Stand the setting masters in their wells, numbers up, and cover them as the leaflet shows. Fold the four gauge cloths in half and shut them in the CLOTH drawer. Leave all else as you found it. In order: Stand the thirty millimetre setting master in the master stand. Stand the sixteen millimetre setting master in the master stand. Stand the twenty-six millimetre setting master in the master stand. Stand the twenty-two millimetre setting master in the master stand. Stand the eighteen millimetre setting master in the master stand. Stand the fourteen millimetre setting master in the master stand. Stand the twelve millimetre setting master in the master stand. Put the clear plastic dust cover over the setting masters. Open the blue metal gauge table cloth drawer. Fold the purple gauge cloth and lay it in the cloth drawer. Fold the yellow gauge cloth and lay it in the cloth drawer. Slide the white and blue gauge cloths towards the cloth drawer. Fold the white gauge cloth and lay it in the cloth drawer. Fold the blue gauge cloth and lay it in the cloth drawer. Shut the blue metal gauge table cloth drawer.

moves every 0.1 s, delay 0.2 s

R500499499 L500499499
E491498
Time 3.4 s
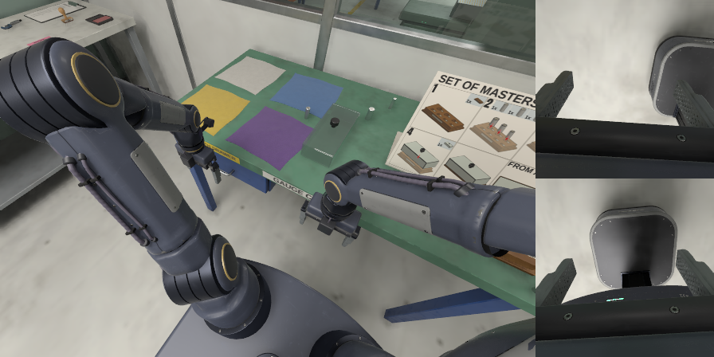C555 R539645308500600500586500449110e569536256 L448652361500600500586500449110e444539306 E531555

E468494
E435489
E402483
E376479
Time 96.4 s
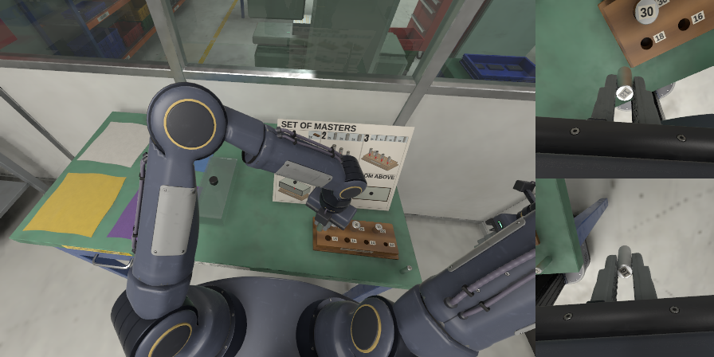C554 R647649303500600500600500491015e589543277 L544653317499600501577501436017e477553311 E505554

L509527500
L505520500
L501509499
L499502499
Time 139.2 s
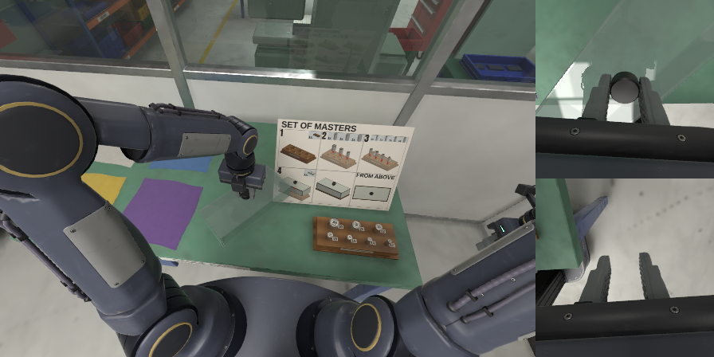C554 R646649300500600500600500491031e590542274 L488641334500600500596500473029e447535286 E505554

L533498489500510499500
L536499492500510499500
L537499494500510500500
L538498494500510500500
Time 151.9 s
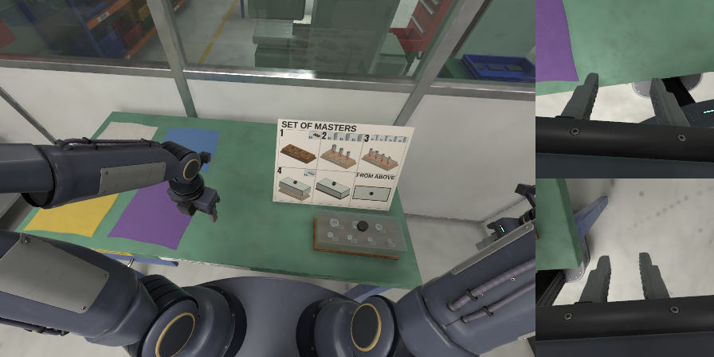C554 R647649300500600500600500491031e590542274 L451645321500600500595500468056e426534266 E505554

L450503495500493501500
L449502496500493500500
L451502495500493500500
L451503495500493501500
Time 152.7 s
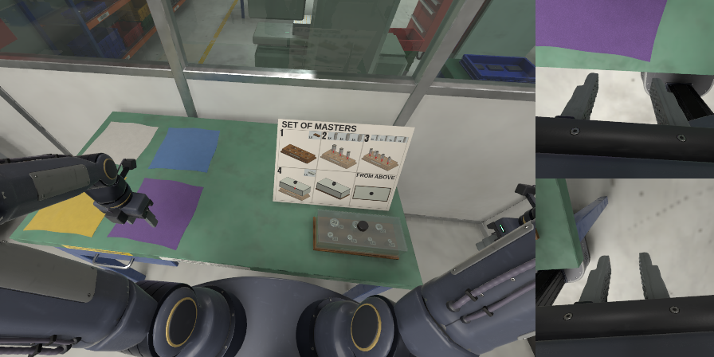C554 R647649300500600500600500491031e590542274 L410647317500600500599500487056e424535263 E505554

L488500498500498500500
hold
L499500499
hold
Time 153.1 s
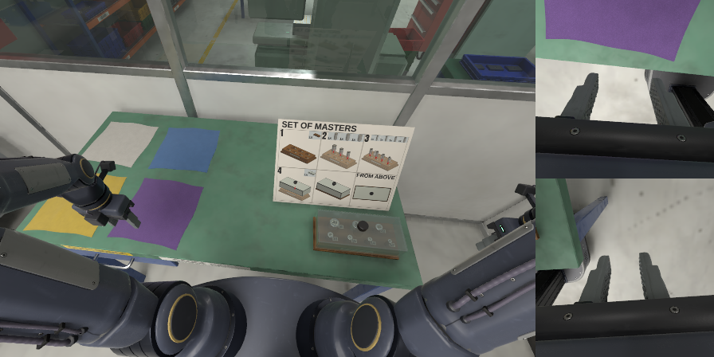C554 R647648300500600500600500491031e590542274 L402648316500600500600500492056e425535264 E505554

hold
B498503500
B494509500
B489516500
B484522500
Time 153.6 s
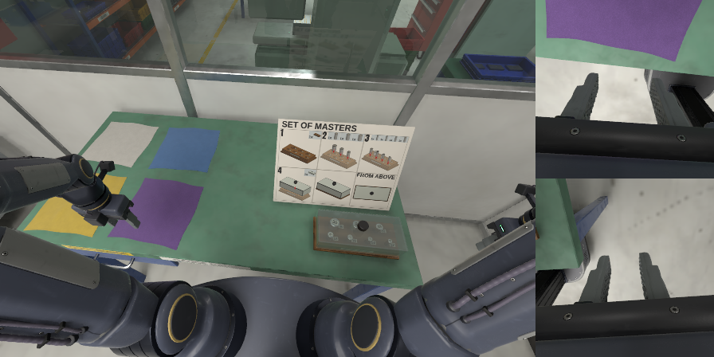C554 R646649300500600500600500491031e590542274 L401648316500600500600500492056e425535265 E505554

B480528500
B477533500
B473537500
B469543500
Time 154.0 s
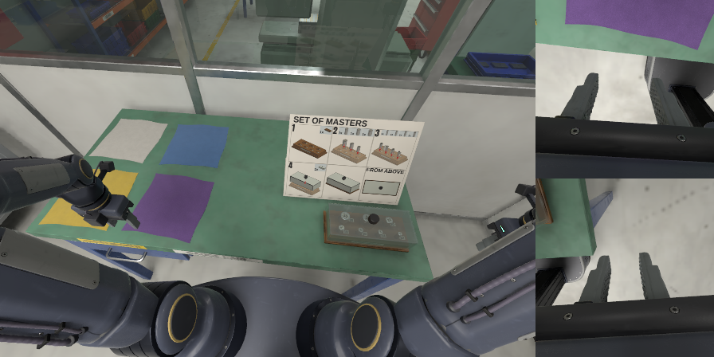C554 R646649300500600500600500491031e590542274 L402648316500600500600500492056e424535264 E505554

B466548500
L498500499 B464551500
B462554500
B461555500
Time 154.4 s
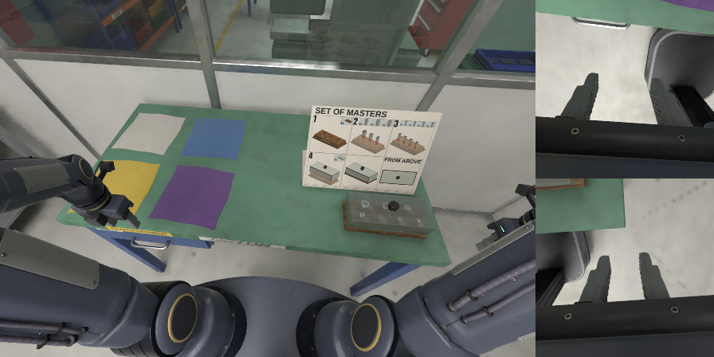C554 R646649300500600500600500491031e590542274 L402648316500600500600500492056e424535264 E505554

B459557500
B459557500
B459559500
B459558500
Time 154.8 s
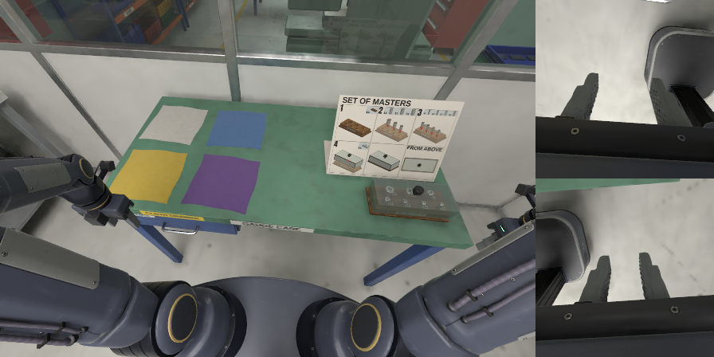C554 R647649300500600500600500491031e590542274 L402648316500600500600500492056e424535265 E505554

B460556500
B461554500
B463553500
B466548500
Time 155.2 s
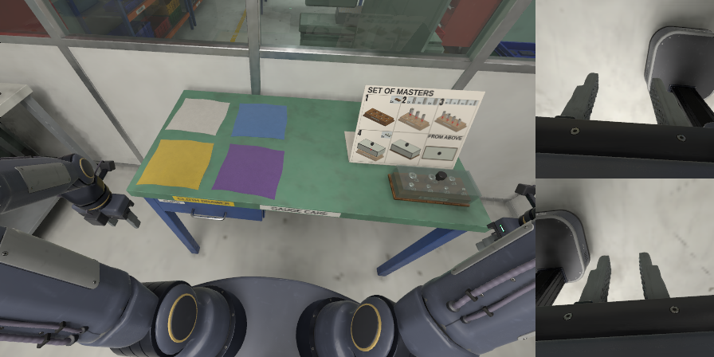C554 R647648300500600500600500491031e593542276 L402648316500600500600500492056e428535267 E505554

B469544500
B472540500
B476534500
B480528500
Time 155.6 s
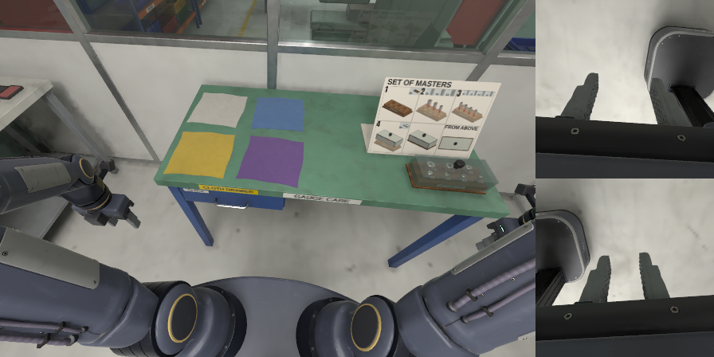C554 R647648300500600500600500491031e591542275 L402648317500600500600500492056e425535265 E505554

B483524500
B488516500
B492511499
hold
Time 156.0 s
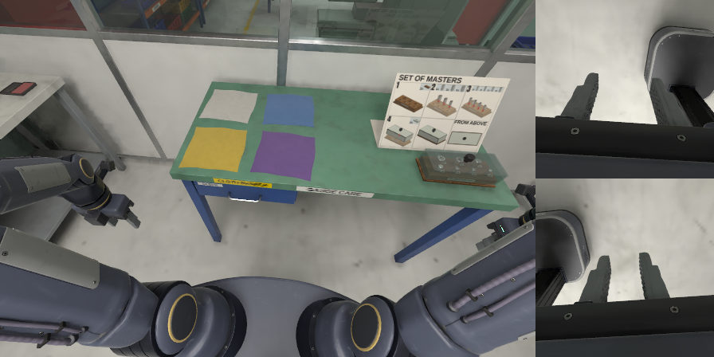C554 R647648300500600500600500491031e591542275 L402648317500600500600500492056e425535265 E505554

hold
hold
hold
hold
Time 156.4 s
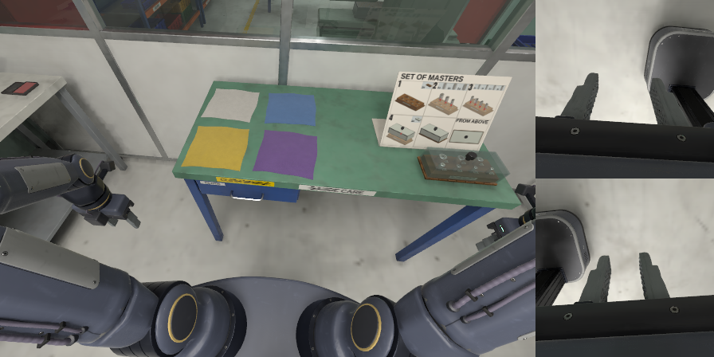C554 R647649300500600500600500491031e590542274 L402648316500600500600500492056e424535265 E505554

E502499
E510492
E520484
E522482
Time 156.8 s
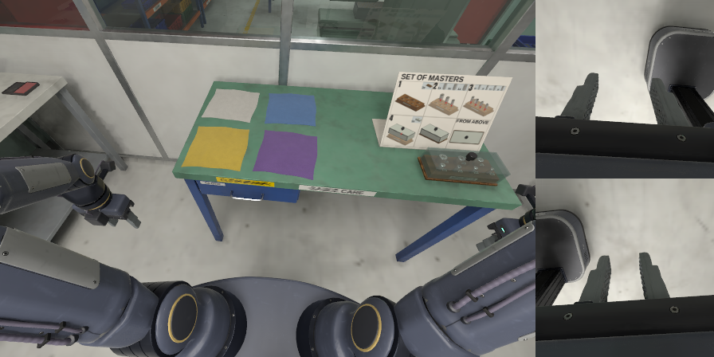C554 R647649298500600500599500490031e591542273 L403648317500600500600500491056e425535265 E506554

hold
hold
hold
hold
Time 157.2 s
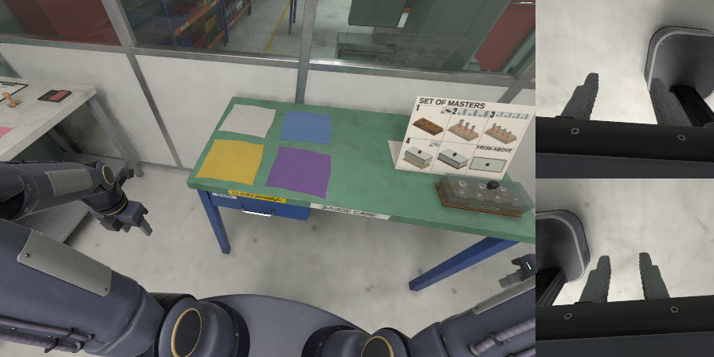C550 R652650286500600500598500482031e594543266 L410649324500600500599500483056e428536270 E510550

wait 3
L504503502502503500488
L508506505505507501500
L513509508507511502500
L516511509508513502500
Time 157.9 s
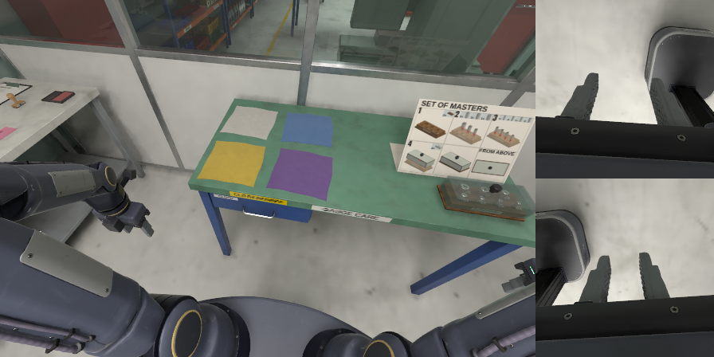C550 R652650286500600500598500482031e594543266 L411651325499600503598501478056e428536271 E510550

L517513510509514502500
L517513511510515502500
L518512511510515502500
L518512510509514502500
